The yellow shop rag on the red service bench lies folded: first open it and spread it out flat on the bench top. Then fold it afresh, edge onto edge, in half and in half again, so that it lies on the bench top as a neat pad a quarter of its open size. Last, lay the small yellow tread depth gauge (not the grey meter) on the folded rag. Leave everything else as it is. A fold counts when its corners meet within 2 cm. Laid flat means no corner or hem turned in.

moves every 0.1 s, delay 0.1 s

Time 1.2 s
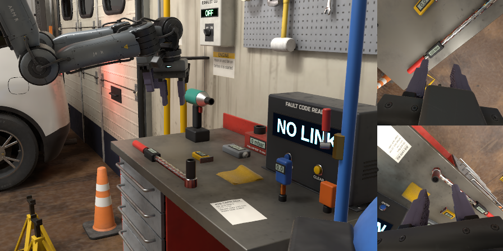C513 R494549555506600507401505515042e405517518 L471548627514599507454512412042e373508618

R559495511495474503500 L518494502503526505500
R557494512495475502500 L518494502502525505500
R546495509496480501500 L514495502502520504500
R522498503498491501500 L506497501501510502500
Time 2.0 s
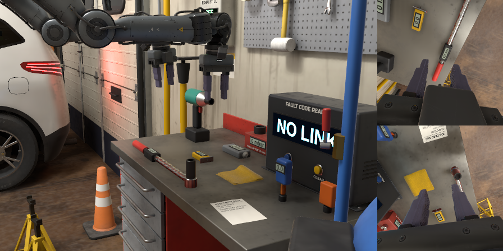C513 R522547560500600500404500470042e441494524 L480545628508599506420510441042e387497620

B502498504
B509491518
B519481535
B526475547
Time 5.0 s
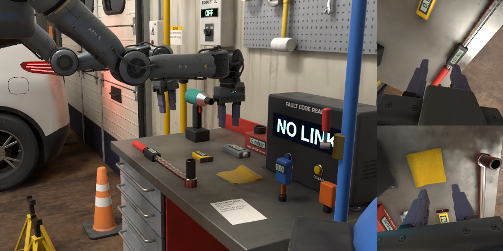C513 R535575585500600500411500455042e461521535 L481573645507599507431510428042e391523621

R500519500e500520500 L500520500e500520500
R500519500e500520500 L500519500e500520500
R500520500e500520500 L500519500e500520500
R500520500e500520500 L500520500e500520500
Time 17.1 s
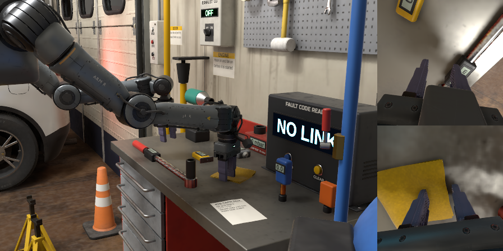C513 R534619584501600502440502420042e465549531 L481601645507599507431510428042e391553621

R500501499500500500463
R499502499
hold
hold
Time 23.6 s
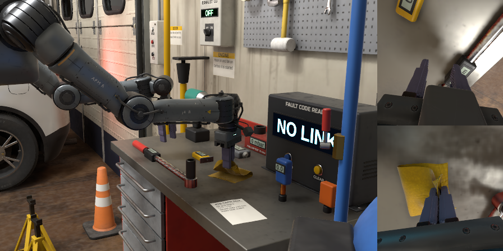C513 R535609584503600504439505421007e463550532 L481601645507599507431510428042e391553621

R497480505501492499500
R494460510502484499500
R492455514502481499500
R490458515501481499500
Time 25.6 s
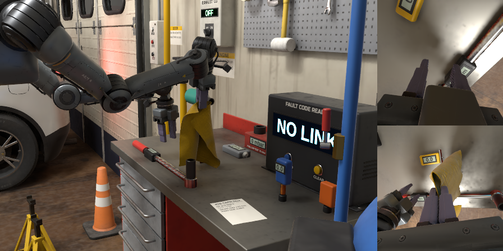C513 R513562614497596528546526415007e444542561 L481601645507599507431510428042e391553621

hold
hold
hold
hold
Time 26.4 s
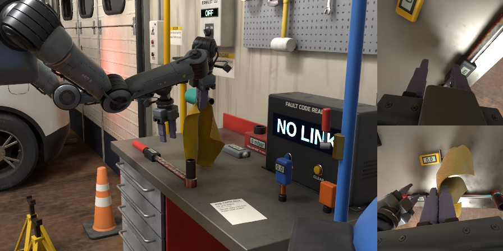C513 R513562614497596528546526415007e444542561 L481601645507599507431510428042e391553621

hold
hold
hold
hold
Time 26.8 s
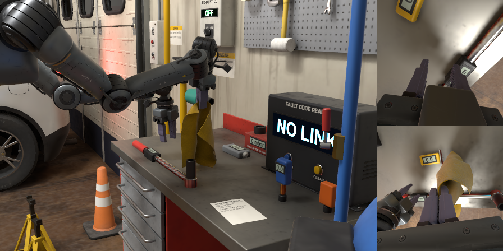C513 R513562614497596528546526415007e444542561 L481601645507599507431510428042e391553621

hold
hold
hold
hold
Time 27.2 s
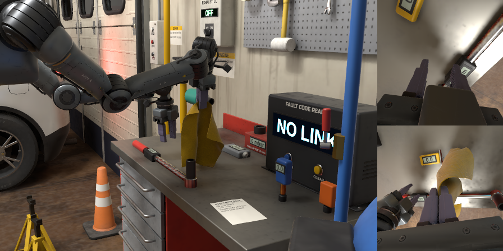C513 R513562614497596528546526415007e444542561 L481601645507599507431510428042e391553621

hold
hold
hold
hold
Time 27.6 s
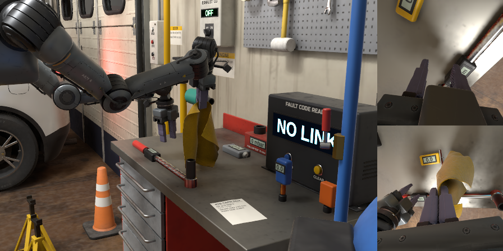C513 R513562614497596528546526415007e444542561 L481601645507599507431510428042e391553621

hold
hold
hold
hold
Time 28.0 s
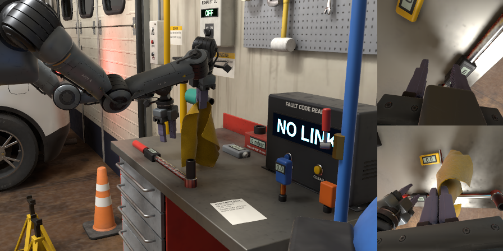C513 R513562614497596528546526415007e444542561 L481601645507599507431510428042e391553621

hold
hold
hold
hold
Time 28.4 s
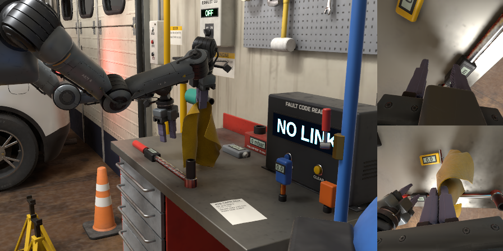C513 R513562614497596528546526415007e444542561 L481601645507599507431510428042e391553621

hold
hold
hold
hold
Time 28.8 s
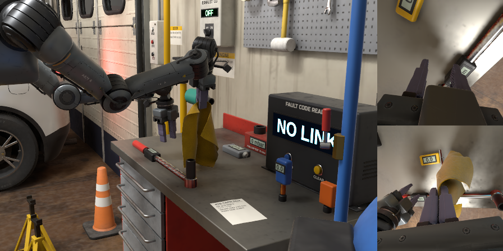C513 R513562614497596528546526415007e444542561 L481601645507599507431510428042e391553621

hold
hold
hold
hold
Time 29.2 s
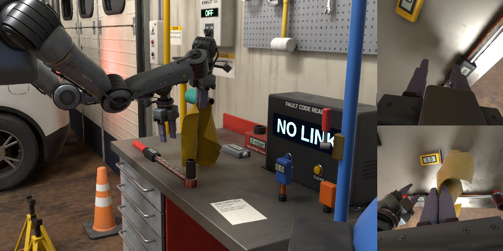C513 R513562614497596528546526415007e444542561 L481601645507599507431510428042e391553621

hold
hold
hold
hold
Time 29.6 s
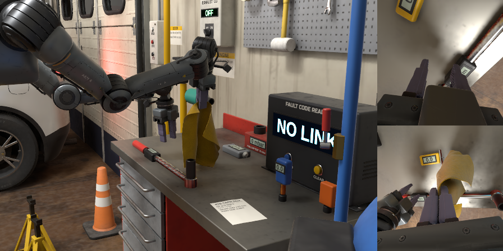C513 R513562614497596528546526415007e444542561 L481601645507599507431510428042e391553621

hold
hold
R515508483498500499500
R529517467497500498500
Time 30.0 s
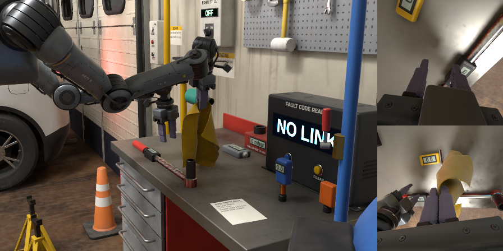C513 R514563613497596527546525415007e444542561 L481601645507599507431510428042e391553621

R533522460497501499500
R529525462498501499500
R525532466499500500500
R521537469501499502500
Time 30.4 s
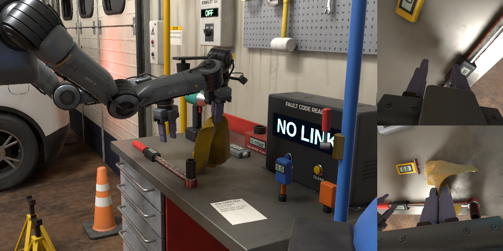C513 R527573596499597524546521414007e452545553 L481601645507599507431510428042e391553621

R518540471502500503500
R516541472501500503500
R515542472501500503500
R516541472501500502500
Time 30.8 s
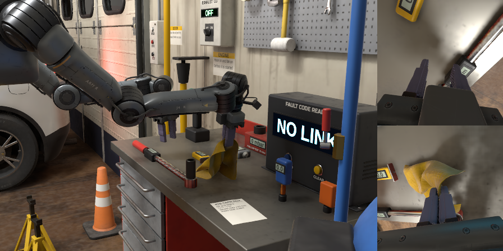C513 R534589585495597525545525414007e458549542 L481601645507599507431510428042e391553621

R515537473497500501500
R514533474493500499500
R514530476491500498500
R512527477491500499500
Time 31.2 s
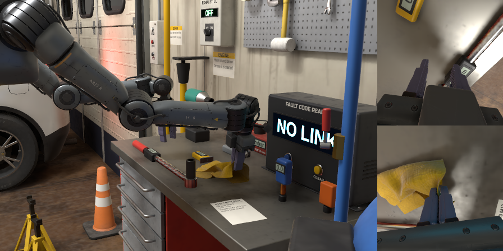C513 R541608572493598519545520413007e465549530 L481601645507599507431510428042e391553621

R508515485
R503505495498500499500
hold
hold
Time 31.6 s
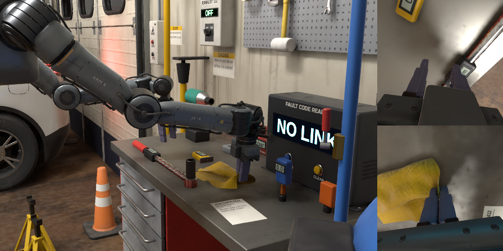C513 R544614566494599512545513412007e469547524 L481601645507599507431510428042e391553621

hold
R506503500498500499500
R510506501495500498500
R512506501494500497500
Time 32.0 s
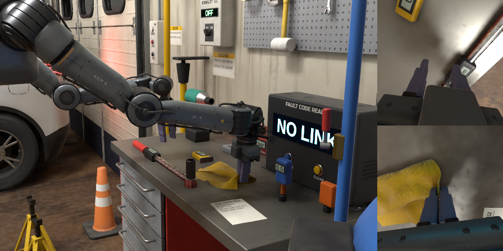C513 R546615566495599509545511411007e470546524 L481601645507599507431510428042e391553621

R510505501495500496532
R506503500496500497500
hold
hold
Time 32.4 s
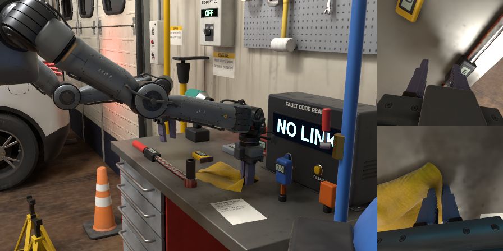C513 R549617567499600503545503411021e474541525 L481601645507599507431510428042e391553621

hold
hold
R500499500
R500493500
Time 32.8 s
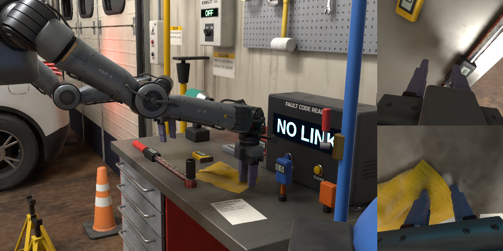C513 R549617567499600502545503411039e474541525 L481601645507599507431510428042e391553621

R499485501500503500504e499502499
R497475506500514498500
R494468513499527496500
R482477529500532498500
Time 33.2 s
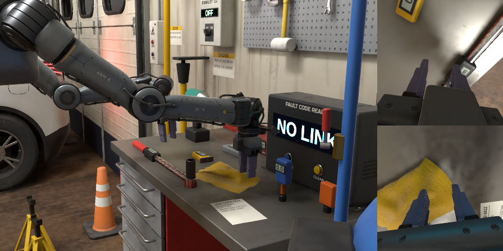C513 R549608568502600502531502405043e472543525 L482601645507599507431510428042e391553621

R473489546502532500500
R468497554503532500500
R467500555503531500500
R466502556503531501500
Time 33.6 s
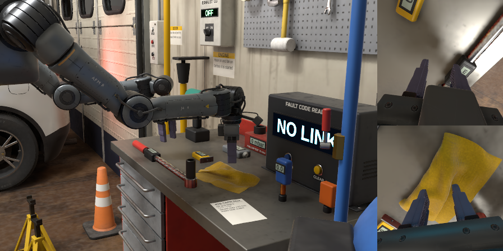C513 R537603589504600504482505402043e463550534 L481601645507599507431510428042e391553621

R466502556502531501500
R467502556502531500500
R470502552503529500500
R481501531502518500500
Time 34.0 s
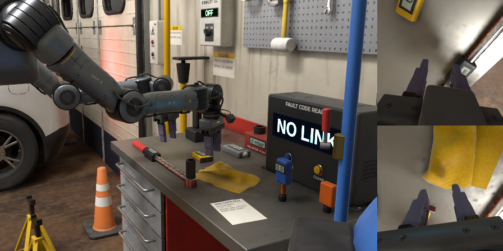C513 R524604610505600505443507418043e456548545 L481601645507599508431510428042e391553621

R494500509
hold
hold
B500500499
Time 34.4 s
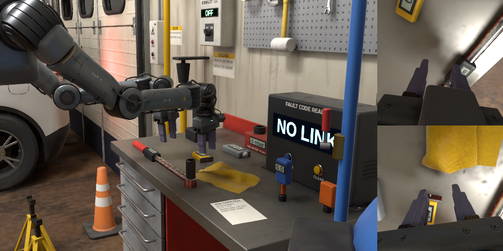C513 R519604618506600506431508428043e454547549 L481601645507599507431510428042e391553621

R500500500 B500500491
B500500475
B500500459
B500500446
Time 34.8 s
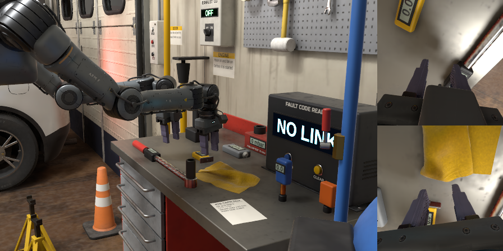C513 R521604614506600506429508430043e454547546 L484601641507599507429510431042e393553620

B500500438
B500500436
B500500439
B500500448
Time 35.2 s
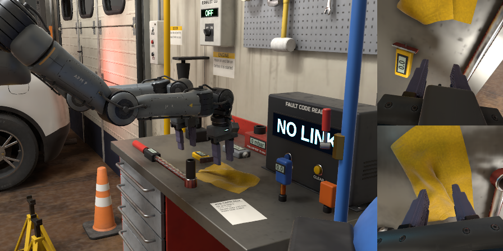C513 R532604579507600504416508446043e452547530 L502601614509599506416510447042e406553613

B500500461
B500500477
hold
hold
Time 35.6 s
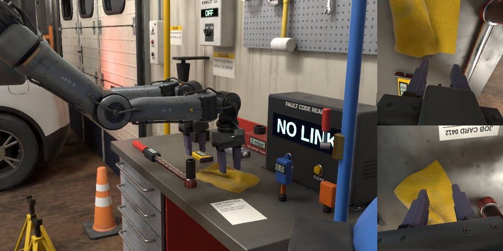C513 R535604561508600504411508455043e450547519 L508601599509599505411510456042e415553607

R502505497500494501500 L499507496499497501500 B500500500
R504509492499488502500 L499514489499495502500
R506511489498486502500 L499516485499494502500
R505511492499486501500 L499515487498494502500
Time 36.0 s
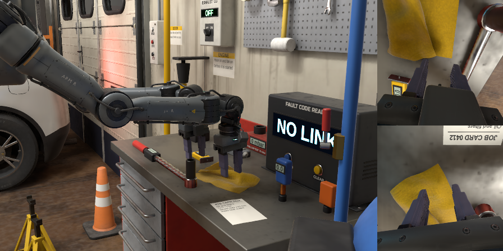C513 R536607559505600503417506445043e451545518 L508605596507600504413508451042e415552606

R504511494499486501500 L498516490498494503500
R503513494499486502500 L498518490498494503500
R504518495499491501500 L500521492499496501500
R503523496500497500500 L501524496
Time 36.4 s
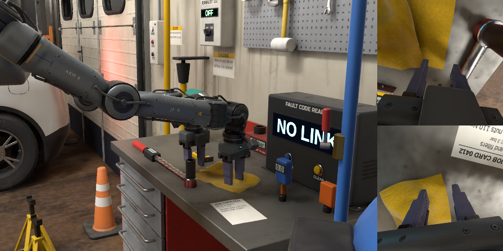C513 R538613556502600502430503429043e456540517 L507613591503600502418503443042e417550604

R500518498 L501519500
R500510500 L503510502
R501505501 L503504502
R501503500 L501503501
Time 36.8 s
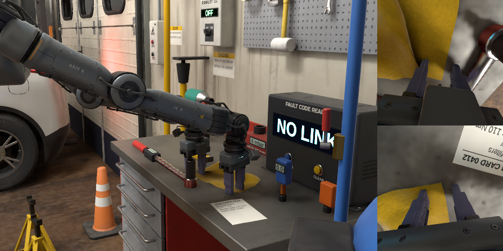C513 R538619556502600503431504428043e460534518 L508620591503600502418503443042e419548604

hold
hold
R499503499500500500460 L499502500500500500460
R499503499500500500460 L499502500500500500460
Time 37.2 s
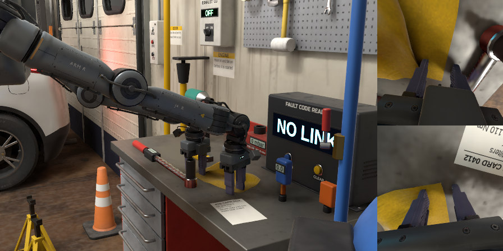C513 R538620556502600503431503428043e460532519 L508620591503600502418503443043e419548604

R499503499500500500460 L499502500500500500460
hold
R498503499500500500470
L498502500500500500470
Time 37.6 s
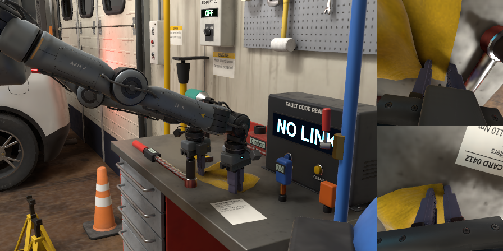C513 R539619556503600503431504428011e461531519 L508620591503600502418504443023e419548604

hold
hold
hold
hold
R497494499 L498494501
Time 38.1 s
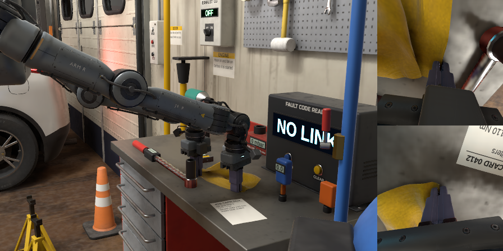C513 R539619556504600503431505428003e460532518 L509619591504600502418504443005e419548604

R498483500 L499483502501500500500
R500477500501501500500 L500477502
R502476502 L502477502
R501485501 L502485502
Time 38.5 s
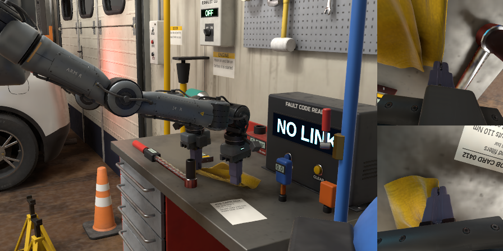C513 R539613556503600503430505428002e458538516 L508613592504600503418505443002e418549604

hold
hold
hold
L500500500
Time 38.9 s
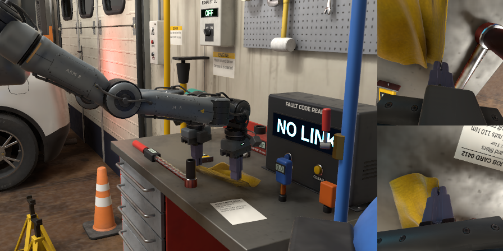C513 R539609557503600504430505429002e457539516 L509609592504600503418505443002e418549604

hold
R501495501501501498500 L502495502501501498500
R502478505503506495500 L508478509503503495500
R503463508505512493500 L513463516505504492500
R504457510507514492500 L516457519506505491500
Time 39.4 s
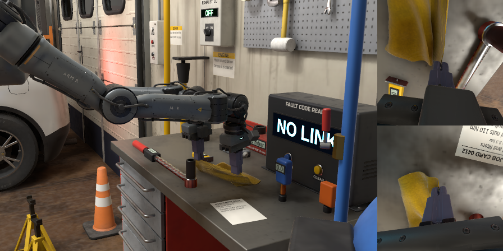C513 R539602558509599506426511433002e455542516 L511602595509599505417511446002e418549605

R505458510507513491500 L517457518506506491500
R507460510506513491500 L518458517506506491500
R511461511506512491500 L520460517506505491500
R516460512507508490500 L523460518506503489500
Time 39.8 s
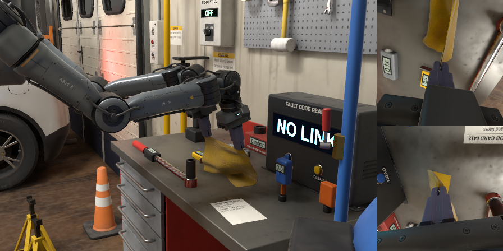C513 R542584562524596513417527451002e449548516 L519584603524596513415527455002e419548610

R522459514507504488500 L527460518506502487500
R528461517507501486500 L531462518507501486500
R534465518508500485500 L534465518508500486500
R537472518508500485500 L537473519508500485500
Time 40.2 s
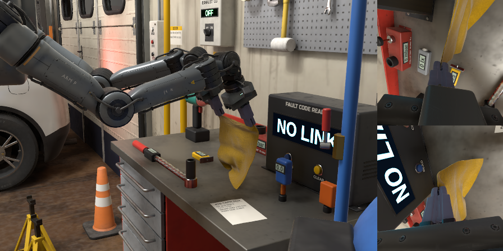C513 R553566569543588522422548460002e452545517 L532566611542588522421548461002e423542617

R538481519508500485500e510485504 L538481519507500484500
R539490520508500485500 L538490520507500484500
R534496518507500486500 L534496518507500486500
R519499509 L519498510504500492500
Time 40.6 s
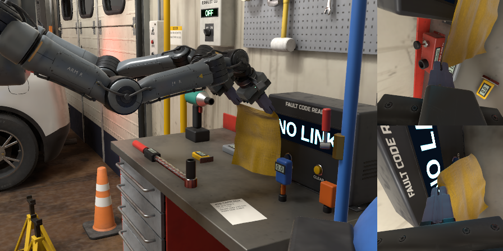C513 R570559578561573531435568467002e457537519 L549559619561573531435568467002e428532624

R505501502501500497500 L505500502
hold
hold
hold
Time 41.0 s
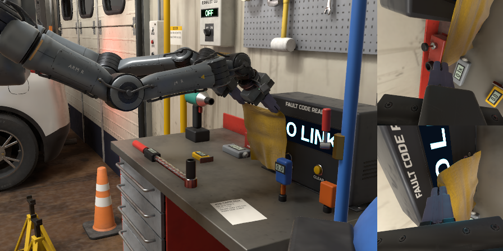C513 R572559579564569533438572468002e458535519 L551559621564570533438572469002e429529625

L500500500
R500501499
hold
hold
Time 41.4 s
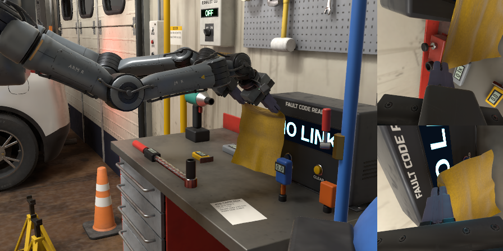C513 R573559579564569533438572468002e458535519 L552559621564570532438572469002e429529625

hold
hold
hold
hold
